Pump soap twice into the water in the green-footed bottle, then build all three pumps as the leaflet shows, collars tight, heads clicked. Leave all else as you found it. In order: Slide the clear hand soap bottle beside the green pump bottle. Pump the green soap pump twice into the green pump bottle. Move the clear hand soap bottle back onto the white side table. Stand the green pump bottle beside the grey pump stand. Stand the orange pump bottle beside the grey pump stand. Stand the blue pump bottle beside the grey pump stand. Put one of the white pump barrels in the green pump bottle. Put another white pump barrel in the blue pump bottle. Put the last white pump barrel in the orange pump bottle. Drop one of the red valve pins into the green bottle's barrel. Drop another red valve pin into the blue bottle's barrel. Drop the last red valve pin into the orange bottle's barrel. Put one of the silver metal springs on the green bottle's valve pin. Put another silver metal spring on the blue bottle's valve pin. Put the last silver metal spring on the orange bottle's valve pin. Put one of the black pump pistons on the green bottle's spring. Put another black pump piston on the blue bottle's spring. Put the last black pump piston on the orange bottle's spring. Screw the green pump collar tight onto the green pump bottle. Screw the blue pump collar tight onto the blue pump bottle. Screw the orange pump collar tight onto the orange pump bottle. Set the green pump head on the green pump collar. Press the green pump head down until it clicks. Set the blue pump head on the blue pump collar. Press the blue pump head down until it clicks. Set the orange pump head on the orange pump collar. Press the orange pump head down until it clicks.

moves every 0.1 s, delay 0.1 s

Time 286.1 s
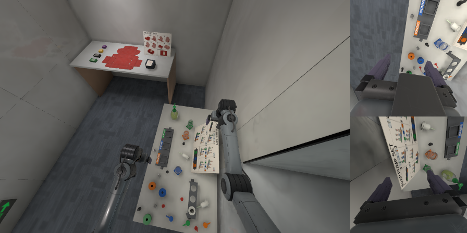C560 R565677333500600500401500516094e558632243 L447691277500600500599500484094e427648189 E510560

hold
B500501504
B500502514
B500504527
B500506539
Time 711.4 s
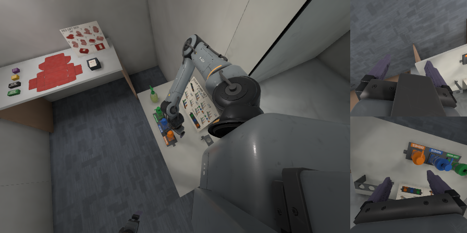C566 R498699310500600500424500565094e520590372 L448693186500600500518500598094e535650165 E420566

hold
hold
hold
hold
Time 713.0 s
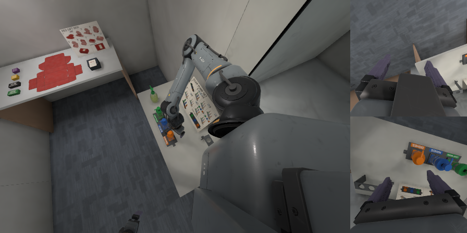C566 R498699310500600500424500565094e520590372 L448693186500600500518500598094e535650165 E420566

hold
hold
hold
hold
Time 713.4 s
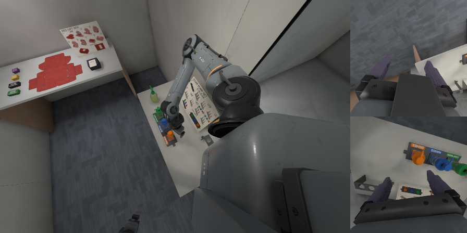C566 R498699310500600500424500565094e520590372 L448693186500600500518500598094e535650165 E420566

hold
hold
hold
hold
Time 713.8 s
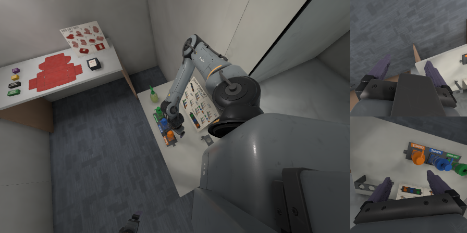C566 R498699310500600500424500565094e520590372 L448693186500600500518500598094e535650165 E420566

hold
hold
hold
hold
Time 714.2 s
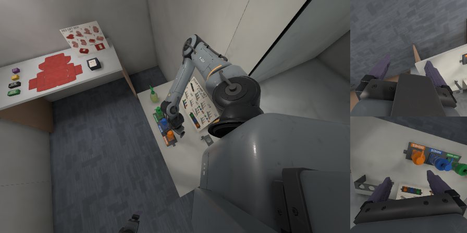C566 R498699310500600500424500565094e520590372 L448693186500600500518500598094e535650165 E420566

hold
hold
hold
hold
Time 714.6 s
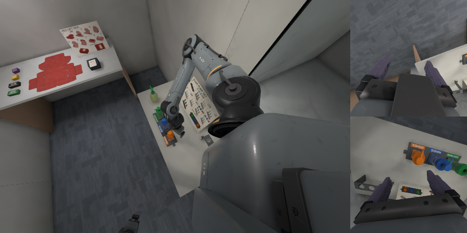C566 R498699310500600500424500565094e520590372 L448693186500600500518500598094e535650165 E420566

hold
hold
hold
hold
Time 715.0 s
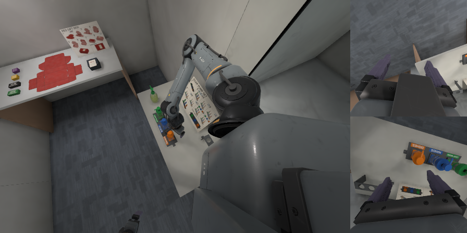C566 R498699310500600500424500565094e520590372 L448693186500600500518500598094e535650165 E420566

hold
hold
hold
hold
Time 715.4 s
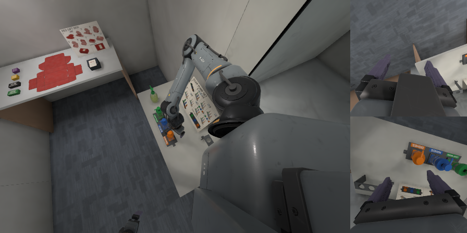C566 R498699310500600500424500565094e520590372 L448693186500600500518500598094e535650165 E420566

hold
hold
hold
hold
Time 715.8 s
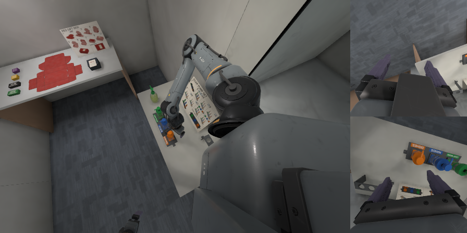C566 R498699310500600500424500565094e520590372 L448693186500600500518500598094e535650165 E420566

hold
hold
hold
hold
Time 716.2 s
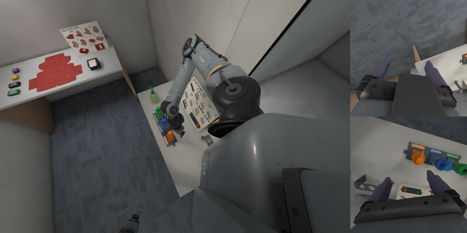C566 R498699310500600500424500565094e520590372 L448693186500600500518500598094e535650165 E420566

hold
hold
hold
hold
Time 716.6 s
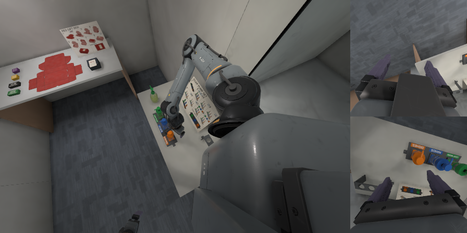C566 R498699310500600500424500565094e520590372 L448693186500600500518500598094e535650165 E420566

done
